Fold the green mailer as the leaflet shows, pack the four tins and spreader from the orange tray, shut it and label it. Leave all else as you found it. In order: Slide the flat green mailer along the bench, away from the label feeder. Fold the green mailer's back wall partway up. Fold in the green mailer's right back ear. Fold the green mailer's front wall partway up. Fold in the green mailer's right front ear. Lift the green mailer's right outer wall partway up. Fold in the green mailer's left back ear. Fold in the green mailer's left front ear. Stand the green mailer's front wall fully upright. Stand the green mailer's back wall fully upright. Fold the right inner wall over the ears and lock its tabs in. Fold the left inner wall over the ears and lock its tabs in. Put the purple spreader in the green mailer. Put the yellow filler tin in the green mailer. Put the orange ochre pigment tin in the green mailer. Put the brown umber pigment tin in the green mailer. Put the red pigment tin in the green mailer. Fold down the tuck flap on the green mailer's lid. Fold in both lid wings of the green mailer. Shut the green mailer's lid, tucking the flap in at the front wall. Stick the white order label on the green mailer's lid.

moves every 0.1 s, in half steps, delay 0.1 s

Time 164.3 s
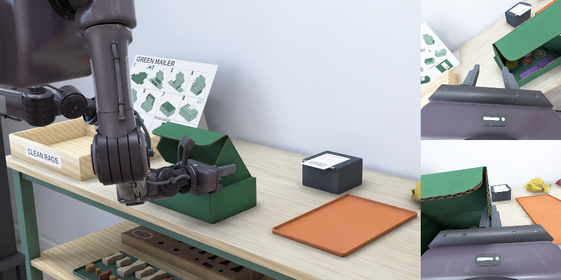C516 R508629649573508568568503427003e458586538 L452611682572551548522548415052e328572666

L511472503508542531500e506430603
L516478502507538524500e516436591
L517482500504536518500e526452570
L518482499503536517500e536468557
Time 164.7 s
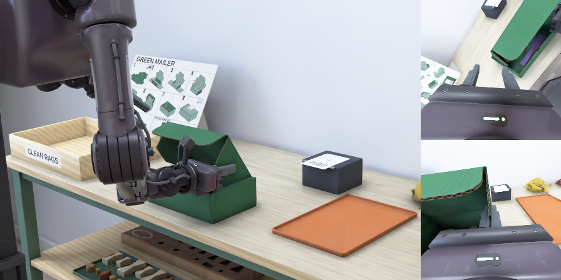C516 R508629649573508568568503427003e458586538 L454605683570565530484555418052e329559687

L526484492503538520500e560488553
L534484486503540523500e589506548
L541482482503540525500e608522540
L554492461501528521500
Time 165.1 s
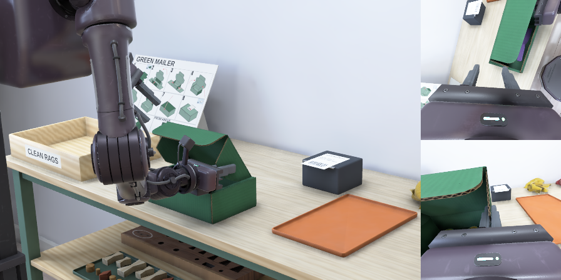C516 R508629649573508568568503427003e458586537 L460601682566574513453553429052e341555698

L569504436498512516500
L563520439498504510500
L546534458497500506500
L533544476494500506500
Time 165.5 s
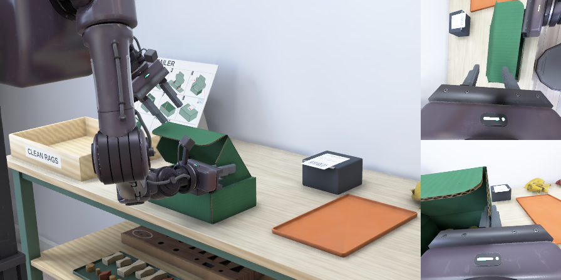C516 R508629649573508568568503427003e458586537 L473602672557582505438547437052e367564699

L527546488493500507495
L528548492490500510500
R497502500499500501512 L528548492487500513500
L518532493491500508500
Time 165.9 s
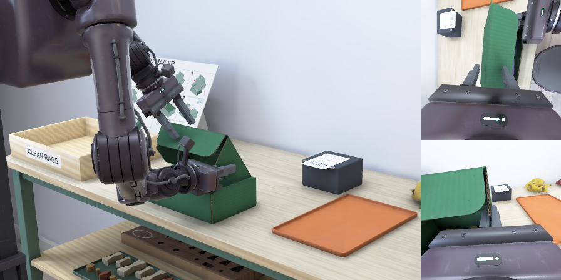C516 R508629649573508568568503427003e458586537 L480612669552585500436539434052e375568696

L507512496
R497502500
hold
hold
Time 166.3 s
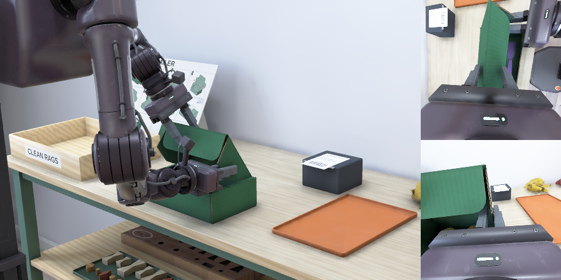C516 R508630649573508568568503427015e458586538 L483616668549587497434534433047e379569694

R496498499
R469494471
R438488440497498500500 L499500499
R451488433482480496503e514456414
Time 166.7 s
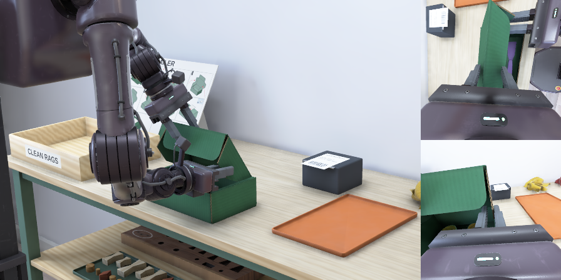C516 R503629645572509568568503427015e457585535 L483616668549587497434534433047e378569694

R488490448463456491500e578430399
R519494462453442490500e630406412
R533498471449438488500e651386440
R536500482446436485497
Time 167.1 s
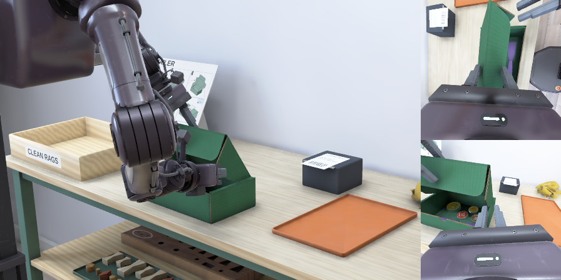C516 R501627634547527584588481456018e471570515 L483616668549587497434534433047e378569694

R527502493445436484500
R518502504448436481500
R513504513449436480494 L494500500499500499500
R513508519449436482496
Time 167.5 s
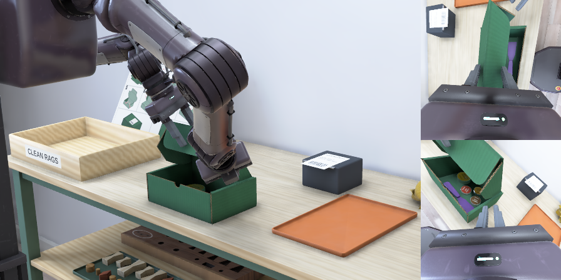C516 R507628633512558581591462514011e497548513 L483616668549587497434534433047e378569694

R512510521449438482500
R504524533446450488497
R492542549441468496500
R487534547453482498500
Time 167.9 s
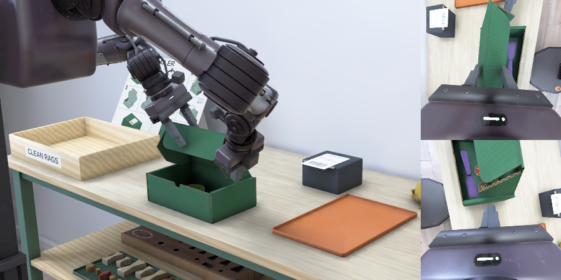C516 R509634639491585552572469562000e506552527 L483616668549587497435534433047e378569695

R488512525479492498500
R491502506
hold
hold
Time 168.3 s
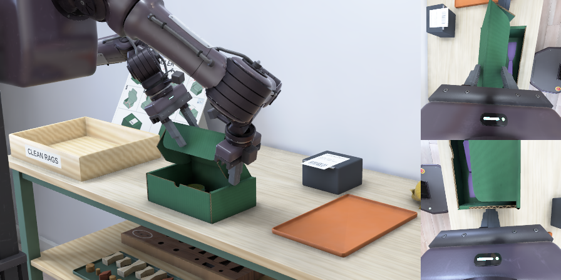C516 R508637644489592538568479570000e509560544 L483616668549587496435534432047e378569694

hold
hold
R497498503
R496496501
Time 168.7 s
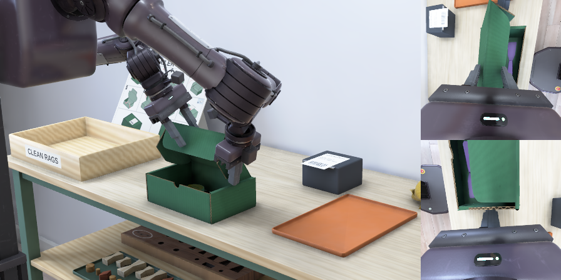C516 R508637644489592538568479570000e509560544 L483616668549587496434534433047e378569694

hold
hold
R497500500 L499500501
R494506497500502500500
R493514496500504500500
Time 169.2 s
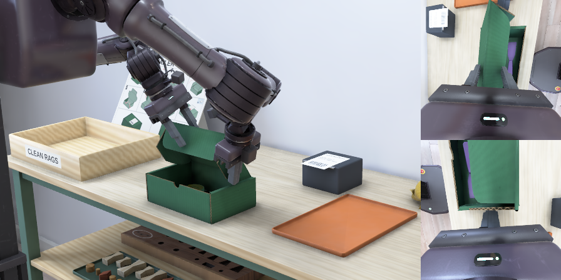C516 R508637644489592538568479570000e509560544 L483616668549587496434534433047e378569694

R494514497
R497512500 L497502500500500500503
R497512500 L493514496501502499500
R497516500 L487528490503502497507
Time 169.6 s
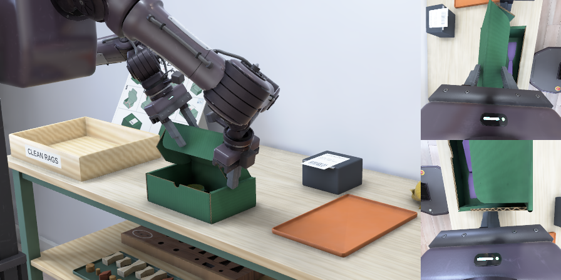C516 R507639643489592539570479569000e508561543 L483616668549587496434534433047e378569694

R497516500 L485536490504502496500
L486538491504502496511
L489538494504502496500
L492540494504500496505
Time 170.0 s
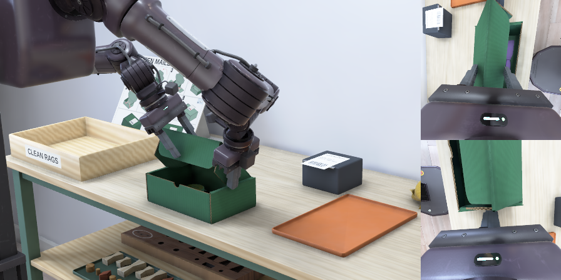C516 R507639643490591539570479569000e508561543 L480622665552586498435538435059e372570694

L494542497504500496500
L493540496503500497497
R499516499 L487532490
L480524483
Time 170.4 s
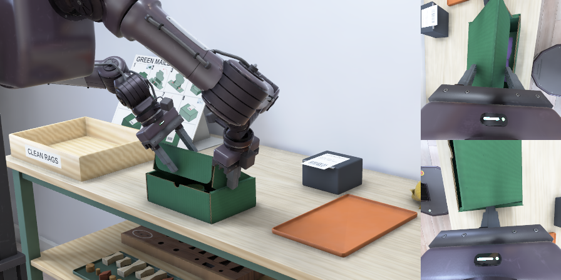C516 R507639644489591539570479569000e508561544 L479630664555584500436542436065e368571693

L476520478499500504510
L476518478497500503507
L483522483497500503500
L489528489
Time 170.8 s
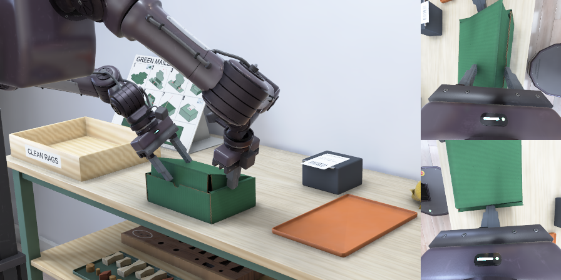C516 R507639644489591539570479569000e508561544 L475634660554584500436542436062e365571692

L493526493
L496520499500500500500
L497518500
L499518501
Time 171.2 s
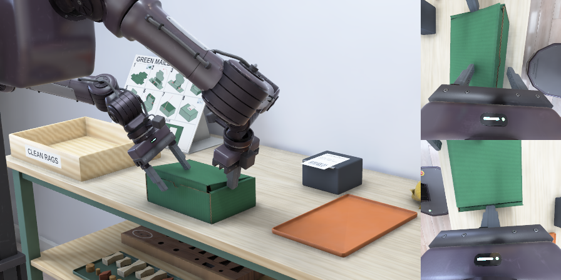C516 R507639644489591539570479569000e508561544 L473639659553585500435541436076e364572691

L499516501
L497516497
L499512499
hold
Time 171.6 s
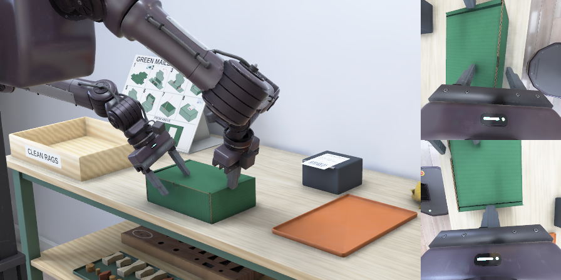C516 R507639644489591539569479569000e508561544 L473643659554584500435541436071e364572690

hold
R513478485523504506500 L486474505497502503497e490488513
R526444472546510516500 L474444517494502503494e477476522
R530438471546526527500 L483438537486502500500e480472525
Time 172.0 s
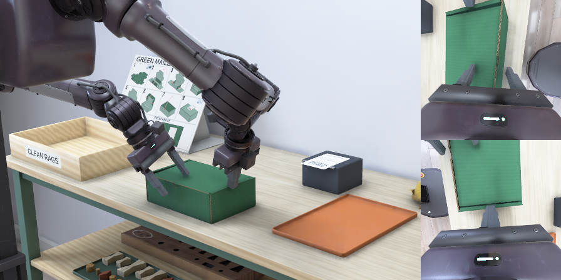C516 R508638643488588545571476566000e507559539 L472641659553585499435540436070e363572691

R527456476538542539500 L491454554479504501494
R528470483531548546500 L496466571475506503500
R533478488526550547516 L498470578472506502494
R534482489525550548500 L499472576470506501500
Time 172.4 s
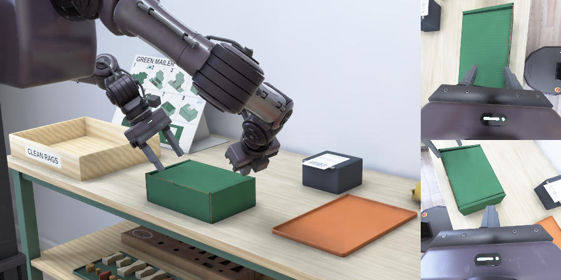C516 R515628637484567573591482536000e504550522 L470630670552584486433531433060e360565697

R531482486525550548520 L499472568473506501494
R531482486526550547500 L498480538484504501500
R533484491526550547508 L498492510494500500494
R534486498525550548500 L499498499500500500500
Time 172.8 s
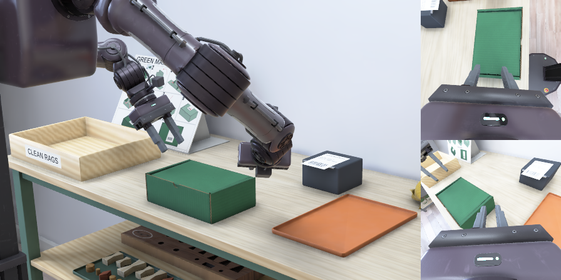C516 R523624635494547588599515498020e497551515 L470625684550581469430517431048e361560701

R537490509525550548500 L497500497500500500494
R536494526525550546500
R535498541523550547503 L499500501500500500494
R536502554525548548500e451576553
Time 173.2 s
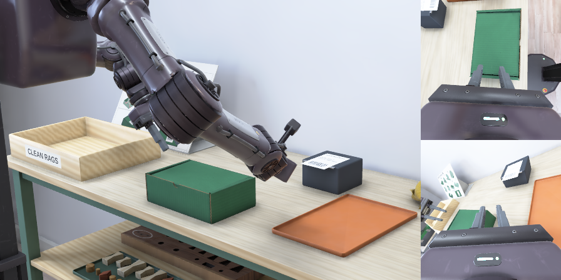C516 R532622637515530594580552470024e486562515 L470625684550581469430517431036e361561701

R536506565525548546500e451576570
R536510568523550547500e448576584
R535510567523550547500e448568593
R533510565523550547500
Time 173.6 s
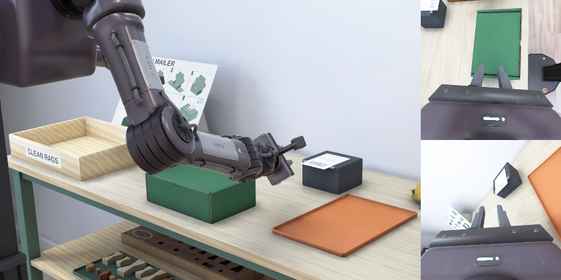C516 R540623650541523588540582460027e474578529 L470625684550581469430517431030e362560701

R533510565523550547503 L497500500500500500497
R533512565523550547500
R530512560522546546500
R517506534514528528500
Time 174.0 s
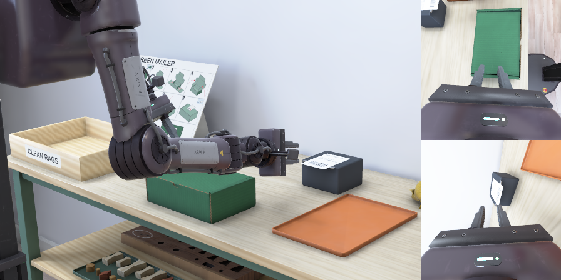C516 R549626665563527573493595471027e463589553 L470625685550581469430517431030e362560701

R506500509
hold
hold
R499498496
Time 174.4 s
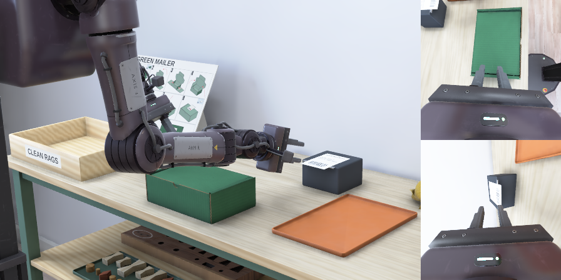C516 R551627670568531567477595478030e461590562 L470625685550581469430517431027e361560701

hold
hold
hold
hold
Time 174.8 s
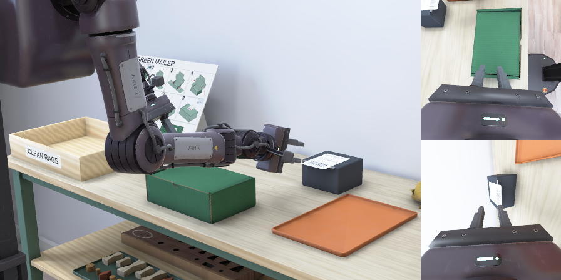C516 R551627670568531567478595478030e461590562 L470625685550581469430517431027e361560701

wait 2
R499498496 L499498496
R500498494 L497496494
L497496494
hold
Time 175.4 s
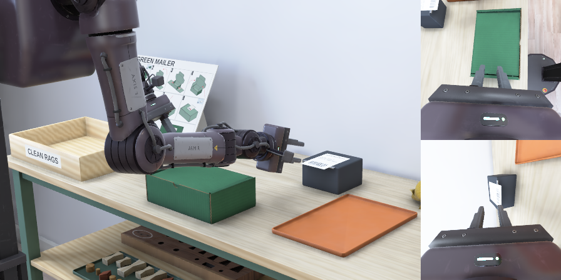C516 R551627670568531567478595478030e461590562 L470625684550581469430517431027e361560701

hold
R508514506503500497497
R517532514507500493495
R520538517507500493500
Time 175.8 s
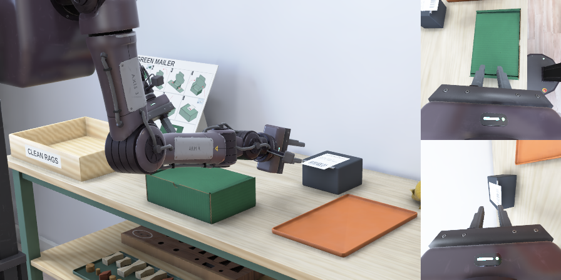C516 R552628670568530567479595479030e461590563 L470625684550581469430517431027e361560701

R520538517507500493500
R522532520506500494500
R525524523504500496495
R528514526503500497500
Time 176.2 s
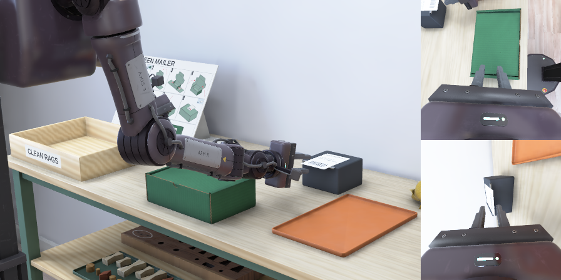C516 R557637675569523568484597484025e466589572 L470625684550581469430517431027e361560701

R529506527
R520500517
hold
hold
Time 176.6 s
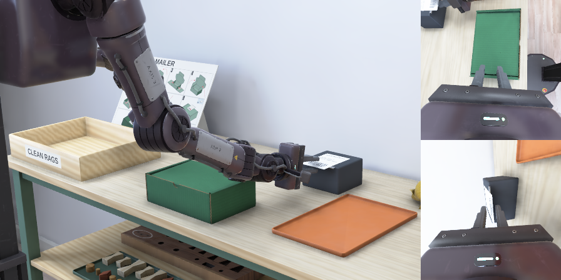C516 R563639681570521569485598485020e472585581 L470625684550581469430517431027e361560701

R497498494500500500494
hold
hold
hold
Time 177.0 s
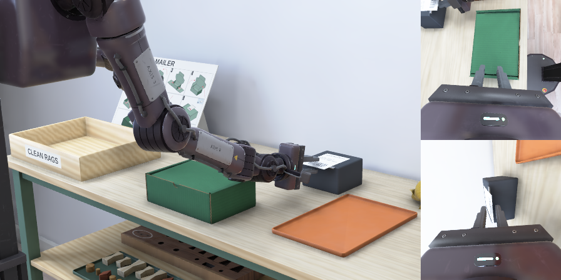C516 R562639680570521569485598485020e472585581 L470625684550581469430517431027e361560701

hold
R499496499500500500495
hold
R497498497500500500497
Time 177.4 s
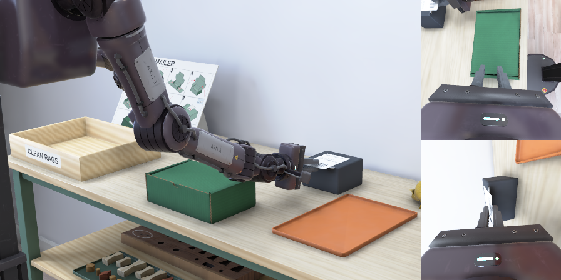C516 R562639680570521569485598485008e472585581 L470625684550581469430517431027e361560701

hold
R500500497500500500497
hold
hold
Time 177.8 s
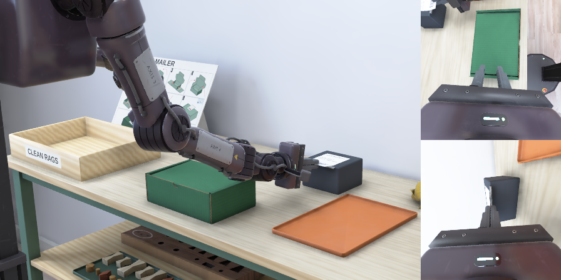C516 R562638681570520569486598486000e472585581 L470625684550581469430517431027e361560701

hold
hold
R500490497494500506500
R500476497490500510500
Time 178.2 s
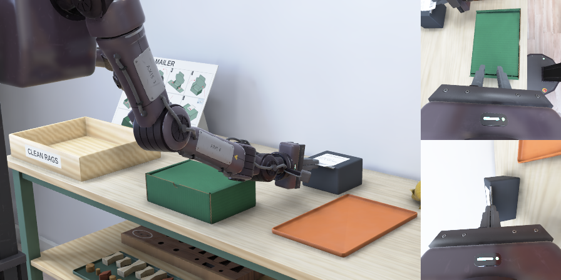C516 R562638681570521569485598485000e472585581 L470625684550581469430517431027e361560701

R500462497490500510500e502504479
R497460497491500508500e503502483
R497460497493500507500e502502490
R499464499493500507500e503500494
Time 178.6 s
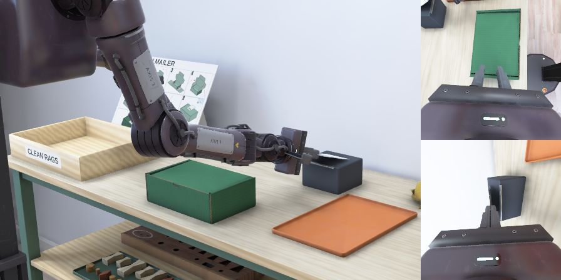C516 R562631680568531567478595478000e471587576 L470625684550581469430517431027e361560701

R500464500493500507500e506498497
R493462496e500502492
R466460474503500497500
R437464453510500490500
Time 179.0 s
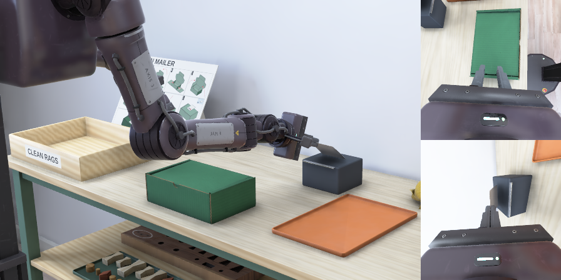C516 R561623680567536565475593475000e471587573 L470625684550581469430517431027e361560701

R417476444510500490500
R410492442507500493500
R407500445504500496500e439500434
R407502445504500496500e441494434
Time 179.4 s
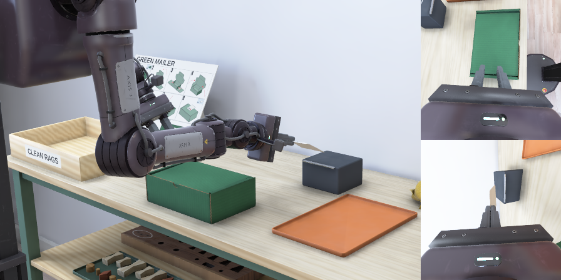C516 R543620668568529567480596480000e457590559 L470625684550581469430517431027e361560701

R409504447504500496500
R407504445
R407500445504500496500
R407500445504498496500
